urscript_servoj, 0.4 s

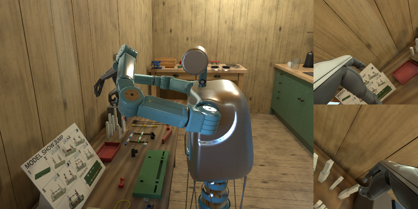R joints 99 49 -80 52 82 -59 3, 686 -450 214, 0 0 -100, 100 0 0, 5, tips 16 32 123, 17 60 123, 6 44 73. L joints 112 11 -58 86 62 -112 62, 541 40 427, 0 0 -100, -100 0 0, 96, tips 15 12 123, 21 -106 124, 4 -106 125. Torso joints 246. Base. Camera 152 1129 725, 14 -94 -30, -99 -14 -1
servoj([1.7230, 0.8561, -1.4014, 0.9082, 1.4355, -1.0312, 0.0499]) # right
rq_move(242) # right
set_thumb([0.016, 0.032, 0.123]) # right
set_index([0.017, 0.060, 0.123]) # right
set_middle([0.006, 0.044, 0.073]) # right
servoj([1.9617, 0.1977, -1.0190, 1.4984, 1.0754, -1.9546, 1.0811]) # left
rq_move(0) # left
set_thumb([0.015, 0.012, 0.123]) # left
set_index([0.021, -0.106, 0.124]) # left
set_middle([0.004, -0.106, 0.125]) # left
set_torso([0.246])
set_base([0.000, 0.000, 0.0000])

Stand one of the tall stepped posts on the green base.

servoj([1.7109, 0.8588, -1.3993, 0.9109, 1.4353, -1.0190, 0.0459]) # right
rq_move(222) # right
set_thumb([0.015, 0.028, 0.124]) # right
set_index([0.015, 0.066, 0.125]) # right
